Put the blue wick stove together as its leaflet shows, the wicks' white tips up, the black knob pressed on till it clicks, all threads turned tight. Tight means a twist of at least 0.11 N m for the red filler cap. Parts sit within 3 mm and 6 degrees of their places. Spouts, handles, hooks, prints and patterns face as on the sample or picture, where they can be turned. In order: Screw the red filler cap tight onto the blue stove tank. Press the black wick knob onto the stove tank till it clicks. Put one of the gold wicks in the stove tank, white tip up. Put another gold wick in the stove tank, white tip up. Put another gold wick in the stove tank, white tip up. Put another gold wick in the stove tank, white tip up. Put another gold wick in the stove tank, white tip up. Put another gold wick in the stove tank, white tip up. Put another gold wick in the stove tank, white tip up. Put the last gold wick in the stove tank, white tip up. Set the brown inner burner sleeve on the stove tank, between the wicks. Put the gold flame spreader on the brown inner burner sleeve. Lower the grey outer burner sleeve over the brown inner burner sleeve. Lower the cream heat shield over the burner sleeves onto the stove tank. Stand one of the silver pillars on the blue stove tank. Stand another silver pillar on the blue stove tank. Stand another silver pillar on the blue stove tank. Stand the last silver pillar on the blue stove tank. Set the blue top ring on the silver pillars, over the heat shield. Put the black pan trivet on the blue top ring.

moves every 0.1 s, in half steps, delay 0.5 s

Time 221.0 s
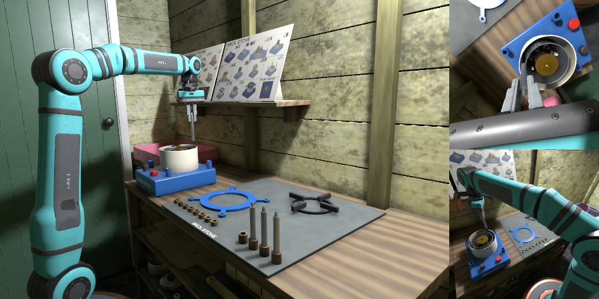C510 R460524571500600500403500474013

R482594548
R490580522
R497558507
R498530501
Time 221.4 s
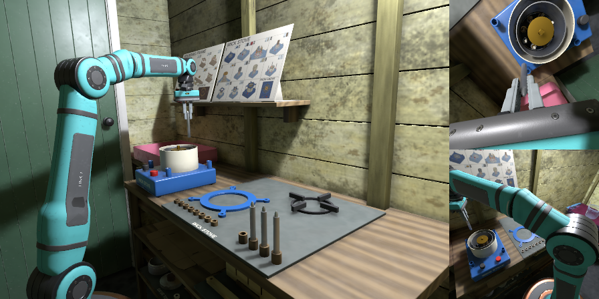C510 R453525593500600500403500474013

R499512498
hold
hold
hold
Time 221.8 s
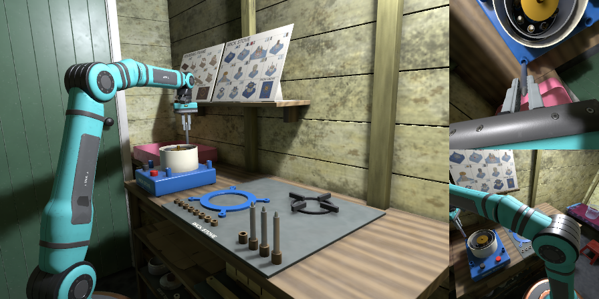C510 R450541605500600500403500474013

hold
hold
R501496495
hold
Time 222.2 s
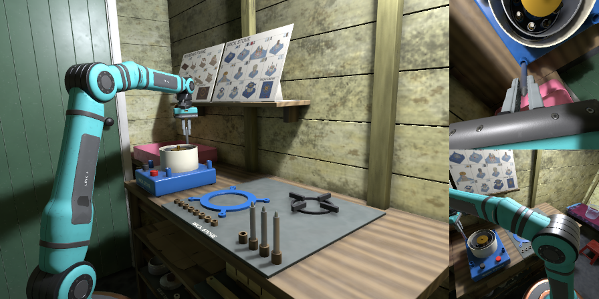C510 R449544605500600500403500474013

R501496495
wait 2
R501504497
R501512497
R501528497
R500540496
R500548496
R500550496
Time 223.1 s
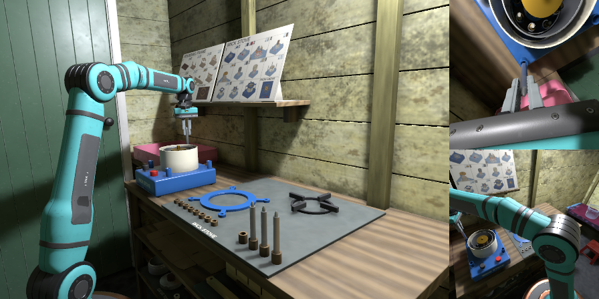C510 R450544604500600500403500474013

R501540497
R501528497
hold
hold
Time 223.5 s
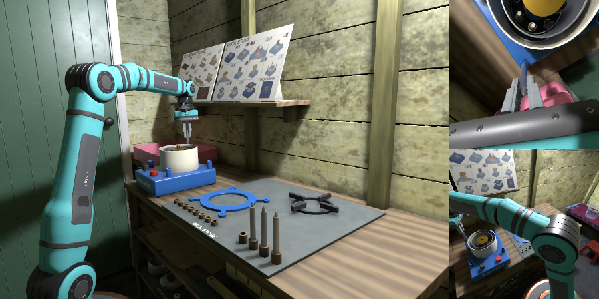C510 R450550604500600500403500474013

hold
R501502497
R501500497500500500513
hold
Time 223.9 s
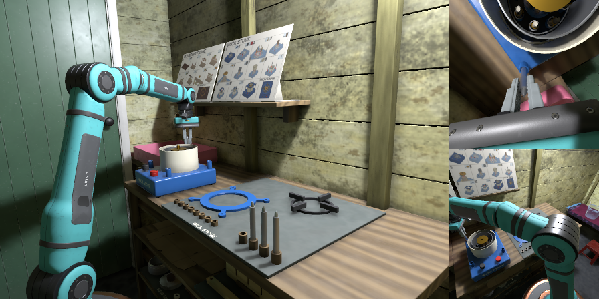C510 R450556604500600500403500474013

hold
R498496497
R498492497
R498480497
R501466497
